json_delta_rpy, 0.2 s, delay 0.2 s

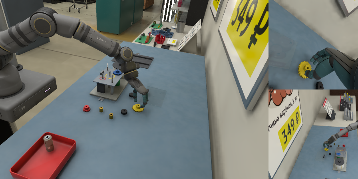R 630 155 38, 0 0 -100, 87 -50 0, 31, tips 13 17 104, 18 61 105, 3 61 105. Base. Camera 759 -486 528, -20 81 -55, 95 29 9

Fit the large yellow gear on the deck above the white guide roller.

{"arm": {"position": {"x": -0.6, "y": 0.6, "z": -4.8}, "grip": 0.29, "thumb": {"thumb_x": 0.1, "thumb_y": 5.7, "thumb_z": 0.0}, "index": {"index_x": 0.0, "index_y": -5.1, "index_z": 0.3}, "middle": {"middle_x": 0.0, "middle_y": -5.4, "middle_z": -0.1}}}
